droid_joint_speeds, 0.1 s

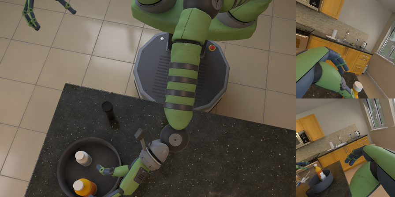R joints 76 -11 5 143 90 68 -92, 378 -451 232, 63 61 -49, 77 -58 27, 118, tips 15 -28 141, 23 110 144, 6 110 144. L joints -47 75 -62 68 135 41 -47, 858 -166 200, 22 -83 -51, -97 -11 -23, 73, tips 15 4 145, 23 -85 144, 6 -85 144. Torso joints 506. Camera 900 -5 1033, -35 -9 -93, -22 98 -1

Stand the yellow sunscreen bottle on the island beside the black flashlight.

[0.00, 0.00, 0.00, 0.00, 0.00, 0.00, 0.00, 0.00, 0.000, 0.000, 0.000, 0.000, 0.000, 0.000, 0.000, 0.000, 0.000, 0.04, 0.09, 0.04, -0.14, 0.03, -0.07, 0.01, 0.45, 0.000, 0.000, 0.000, 0.000, 0.000, 0.000, 0.000, 0.000, 0.000, 0.000]
